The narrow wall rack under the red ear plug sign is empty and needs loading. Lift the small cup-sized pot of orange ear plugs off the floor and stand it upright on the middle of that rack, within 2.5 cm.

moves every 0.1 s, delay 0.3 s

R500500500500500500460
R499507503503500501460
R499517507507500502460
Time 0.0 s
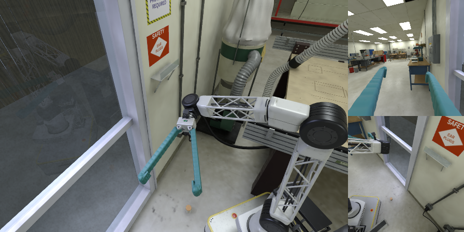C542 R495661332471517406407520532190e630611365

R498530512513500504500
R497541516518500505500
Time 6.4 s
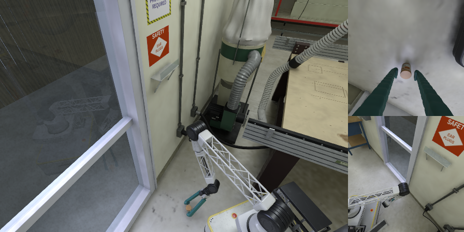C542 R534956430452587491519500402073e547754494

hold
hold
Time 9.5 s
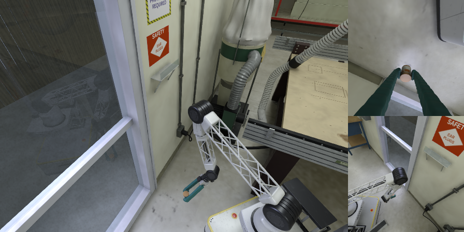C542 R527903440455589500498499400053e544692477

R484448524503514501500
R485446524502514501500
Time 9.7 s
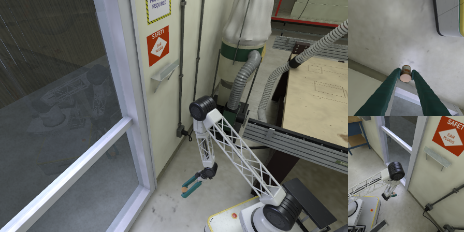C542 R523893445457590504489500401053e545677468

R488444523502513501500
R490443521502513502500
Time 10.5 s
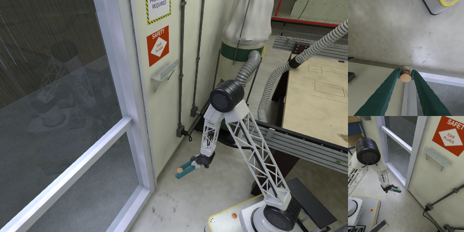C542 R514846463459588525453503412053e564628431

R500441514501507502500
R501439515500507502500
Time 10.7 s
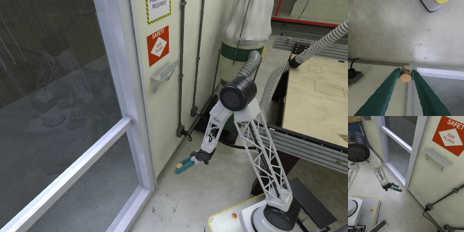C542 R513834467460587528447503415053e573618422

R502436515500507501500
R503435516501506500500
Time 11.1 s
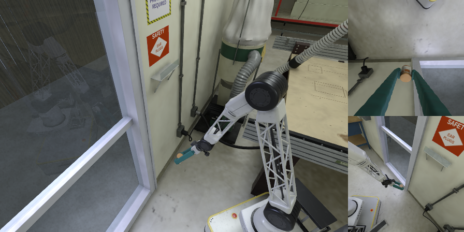C542 R513808473461586532438501421053e593603404

R505432519501504500500
R506433520501504500500
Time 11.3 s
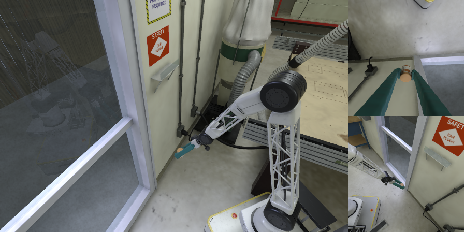C542 R514794476463586534435502424053e603597395

R506432520501504500500
R505432520502503499500
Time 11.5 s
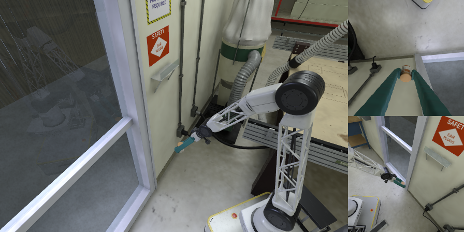C542 R514779479464586535433502426053e612592387

R504433519502503499500
R503434519
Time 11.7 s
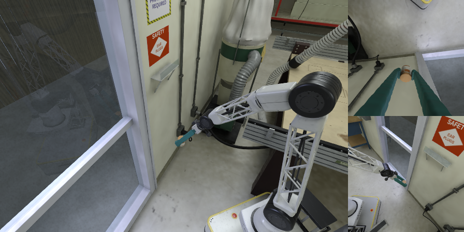C542 R515765483465586536431501428053e620590380

R503433519501502500500
R503433519500502500500
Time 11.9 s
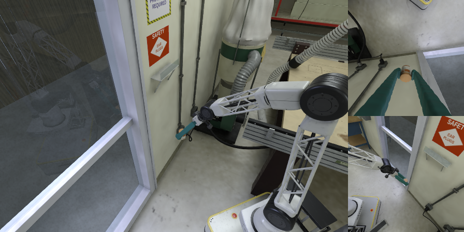C542 R516747488466587537429503430053e629588372

R502433519
R501434519
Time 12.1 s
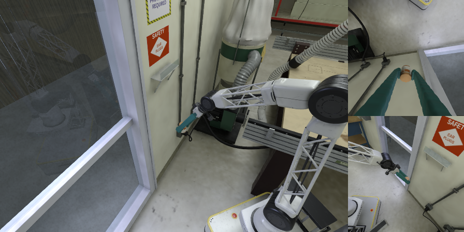C542 R517733492467587538428503431053e633587369

R500434519500500501500
R500434519500499501500
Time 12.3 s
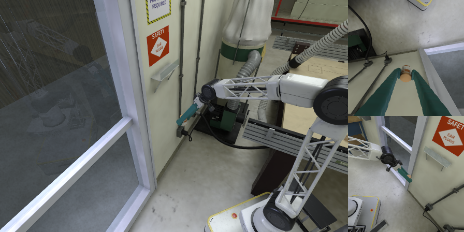C542 R518722495468587537428502431053e634587368

R499434520500498501500
R499434521500497501500
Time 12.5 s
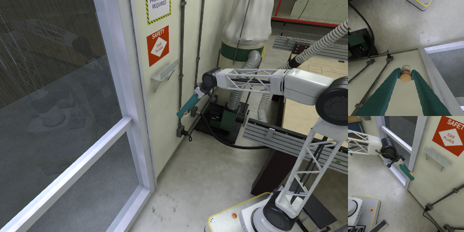C542 R518708499468587537427502431053e636586367

R498435522500496501500
R497435523500496501500
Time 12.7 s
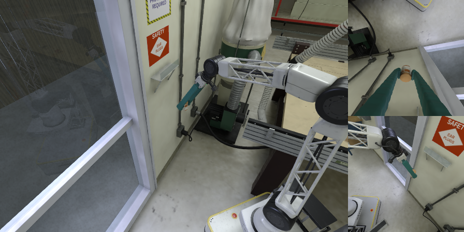C542 R518693503467587536428501430053e636586368

R496435524501496502500
R493437527501494502500
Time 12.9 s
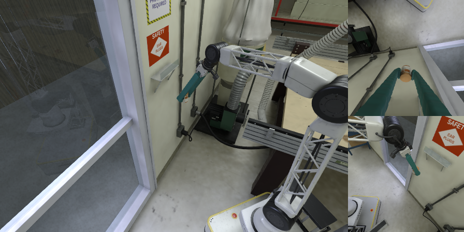C542 R518679507466587534430500428053e635587370

R490438529501493501500
R484446530500493501500
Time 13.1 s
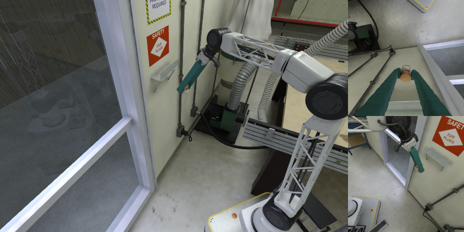C542 R518665512464588532432500426053e632587374

R479455529500493501500
R476463529501493501500
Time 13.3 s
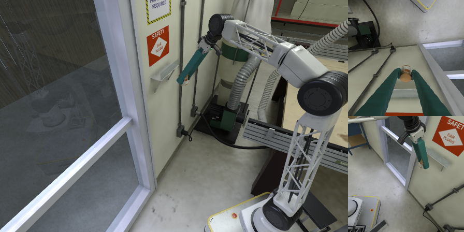C542 R516651517462587531436499423053e629589380

R473474526501494501500
R470483523501494501500
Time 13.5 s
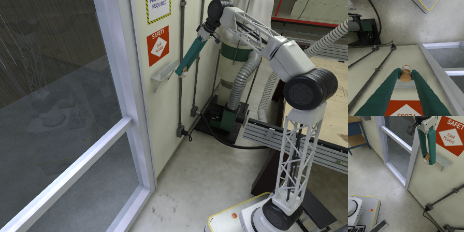C542 R513640523461588528440499420053e623591391

R469487523501494502500
R470490522501495502500
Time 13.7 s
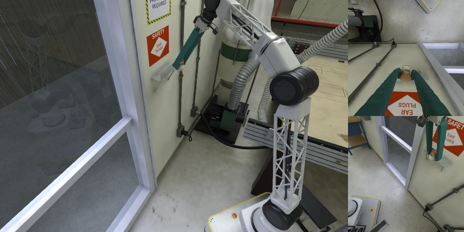C542 R508632529460588526444499417053e616596402

R471494520501495502500
R477498514501496501500
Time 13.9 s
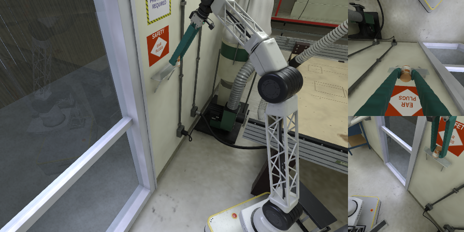C542 R502629534459588525447500415053e609601412

R488500508
hold
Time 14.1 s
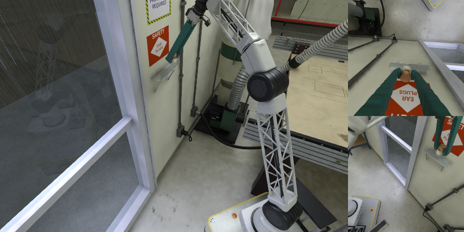C542 R495626539457587524451500413053e599609427

hold
hold
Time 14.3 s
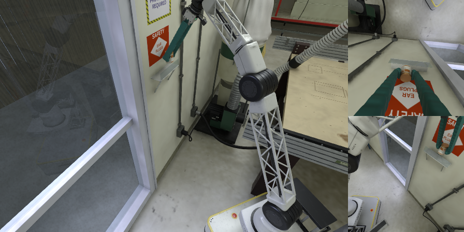C542 R492627541457587524452500412053e596612430

R493497498
R486495495
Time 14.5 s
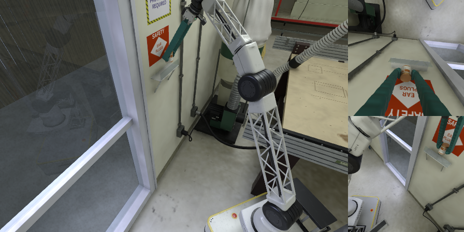C542 R492626541456587524453500412053e595613431

R482502494500499500500
R484509495
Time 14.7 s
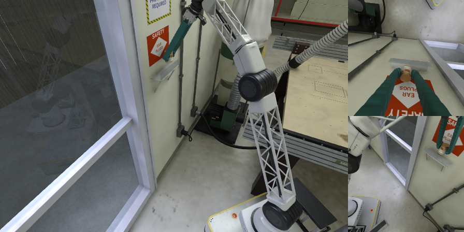C542 R492626541456587524453500412053e596613431

R491517498
R497522499
